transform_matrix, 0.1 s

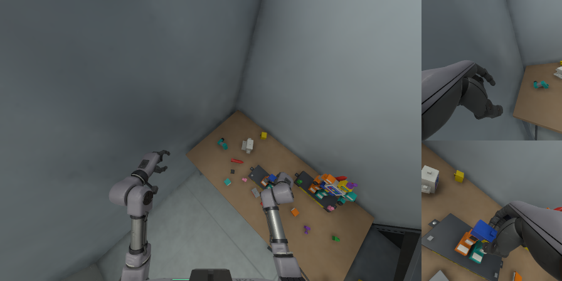R 339 -382 130, -1 0 -100, 70 -71 0, 32, tips 15 22 124, 22 70 125, 5 69 125, -12 42 56, -28 40 51. L 403 214 329, 30 -29 -91, -94 7 -33, 31, tips 15 -14 125, 23 -78 126, 5 -44 74, -11 -40 66, -27 -38 60. Base. Head 0 66. Camera 219 0 980, 41 0 -91, 0 -100 0
right matrix: 0.713 0.701 -0.006 0.339 0.701 -0.713 -0.005 -0.382 -0.007 -0.001 -1.000 0.130; gripper: 0.032; thumb: 0.015 0.022 0.124; index: 0.022 0.070 0.125; middle: 0.005 0.069 0.125; ring: -0.012 0.042 0.056; little: -0.028 0.040 0.051
left matrix: -0.158 -0.941 0.299 0.403 -0.956 0.070 -0.286 0.214 0.248 -0.331 -0.911 0.329; gripper: 0.031; thumb: 0.015 -0.014 0.125; index: 0.023 -0.078 0.126; middle: 0.005 -0.044 0.074; ring: -0.011 -0.040 0.066; little: -0.027 -0.038 0.060
base: 0.000 0.000 0.000
head: 0.001 1.152

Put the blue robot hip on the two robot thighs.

right matrix: 0.713 0.701 -0.005 0.339 0.701 -0.713 -0.004 -0.382 -0.007 0.000 -1.000 0.128; gripper: 0.018; thumb: 0.016 0.037 0.121; index: 0.023 0.063 0.124; middle: 0.005 0.061 0.122; ring: -0.012 0.043 0.056; little: -0.028 0.041 0.051
left matrix: -0.158 -0.941 0.299 0.404 -0.956 0.070 -0.286 0.214 0.248 -0.331 -0.911 0.329; gripper: 0.032; ring: -0.012 -0.040 0.066
